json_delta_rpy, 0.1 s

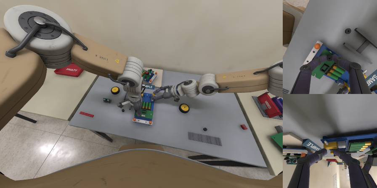R 460 -86 855, 34 64 -69, -88 47 0, 15, tips 0 -16 146, 0 15 146. L 339 27 861, 0 0 -100, 90 44 0, 10, tips 0 13 145, 0 -14 146. Base. Head 0 54. Camera 93 -2 1375, 58 0 -81, 0 -100 0

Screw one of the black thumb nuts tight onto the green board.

{"right": {"grip": 0.01, "thumb": {"thumb_x": 0.0, "thumb_y": 4.5, "thumb_z": -0.9}, "index": {"index_x": 0.0, "index_y": -7.0, "index_z": -3.0}}, "left": {"rotation": {"roll": 0.1, "pitch": 0.2, "yaw": -12.6}, "grip": 0.00}}
